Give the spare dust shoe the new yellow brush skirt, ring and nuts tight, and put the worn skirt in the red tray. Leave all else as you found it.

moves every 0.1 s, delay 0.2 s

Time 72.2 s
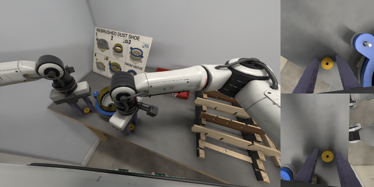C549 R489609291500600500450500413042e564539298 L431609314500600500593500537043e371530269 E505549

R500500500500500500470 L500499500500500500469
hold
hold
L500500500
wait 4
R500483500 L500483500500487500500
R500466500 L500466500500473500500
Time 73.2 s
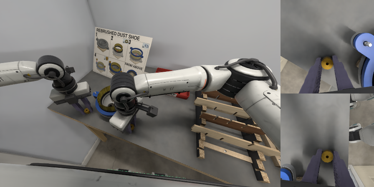C549 R489609291500600500450500413026e564539298 L431609313500600500593500537027e371530269 E505549

R501456500 L501457500500464500500
R501454503 L502454502500458500500
R501456513 L506456511499456500500e508482510
R503463523 L512463519499456500500e516478520
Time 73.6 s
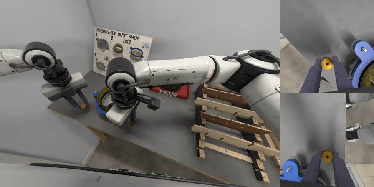C549 R490594292500600500450500413026e564530298 L431594314500600501569499573027e371526268 E505549

R505478534 L519479529499456501500
R506494540 L522494534500459500500
R505505535 L518505528501468500500
R503510523 L511510519501478500500
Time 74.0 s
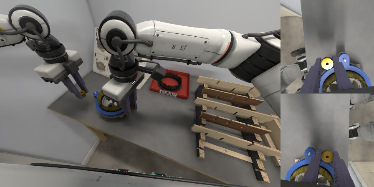C549 R491581303500600499450500413026e565525297 L437581324500600499509501600027e380518279 E505549

R501510510 L505511509501488500500
R500509503 L502509503
R500506500 L501505500
hold
